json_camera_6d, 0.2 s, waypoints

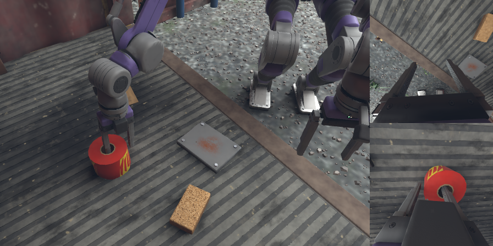R -182 68 789, -7 70 71, -84 33 -42, 55. L 291 60 592, 0 67 74, -99 -10 9, 80. Camera 691, 0 -67 -74
{"right": {"position": [-0.182, 0.068, 0.789], "rotation": [0.530, 0.629, -0.569, -0.845, 0.335, -0.417], "gripper": 0.055}, "left": {"position": [0.291, 0.060, 0.592], "rotation": [-0.139, 0.734, -0.664, -0.990, -0.103, 0.094], "gripper": 0.080}}

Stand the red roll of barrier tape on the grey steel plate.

{"right": {"position": [-0.182, 0.067, 0.788], "rotation": [0.530, 0.629, -0.569, -0.845, 0.335, -0.417], "gripper": 0.015}, "left": {"position": [0.291, 0.060, 0.592], "rotation": [-0.139, 0.734, -0.664, -0.990, -0.103, 0.094], "gripper": 0.080}}
